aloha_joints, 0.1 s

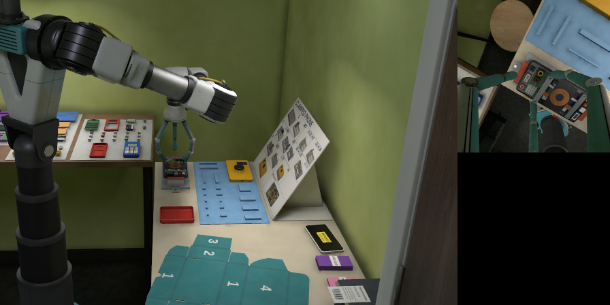R joints 59 36 -74 90 -116 80 12, 533 -82 865, 10 8 -99, -76 -64 -13, 75, tips 0 -43 200, 38 22 200, -39 22 200. Torso joints 460. Base. Camera -912 -1261 1677, 77 50 -39, 56 -82 4
[1.037, 0.623, -1.291, 1.571, -2.032, 1.398, 0.204, 0.43, 0.000, -0.043, 0.200, 0.038, 0.022, 0.200, -0.039, 0.022, 0.200, 0.460, 0.000, 0.000, 0.000]

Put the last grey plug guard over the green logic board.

[1.036, 0.624, -1.290, 1.570, -2.030, 1.396, 0.201, 0.34, 0.000, -0.043, 0.200, 0.030, 0.021, 0.199, -0.030, 0.021, 0.199, 0.460, 0.000, 0.000, 0.000]
